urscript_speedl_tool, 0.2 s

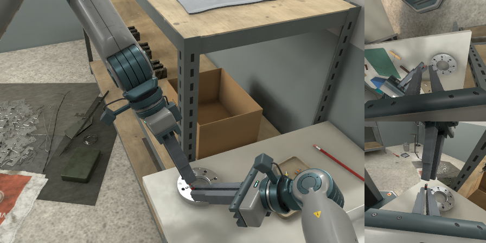R 39 600 484, -75 51 42, 50 0 87, 7. L 13 561 504, 43 87 -24, -29 39 87, 22. Camera 1518, 0 63 77, 100 0 0

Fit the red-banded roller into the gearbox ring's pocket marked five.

speedl(in_tool([0.000, 0.000, 0.000, 0.00, 0.00, 0.00]), a=5) # right
rq_move(255) # right
speedl(in_tool([0.000, -0.002, 0.042, 0.00, 0.00, 0.00]), a=5) # left
rq_move(211) # left
